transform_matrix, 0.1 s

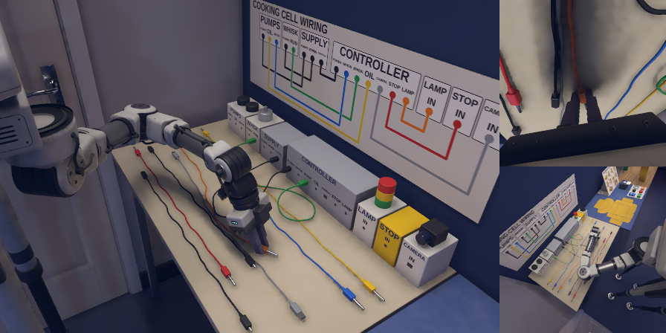R 622 -166 15, 15 -30 -94, 90 43 1, 13. Base. Camera 237 -749 715, 43 71 -56, 86 -52 0
matrix: -0.406 0.901 0.153 0.622 0.848 0.433 -0.304 -0.166 -0.340 0.006 -0.940 0.015; gripper: 0.013
base: 0.000 0.000 0.000

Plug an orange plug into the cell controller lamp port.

matrix: -0.420 0.894 0.158 0.625 0.841 0.449 -0.301 -0.167 -0.340 0.006 -0.940 0.025; gripper: 0.000
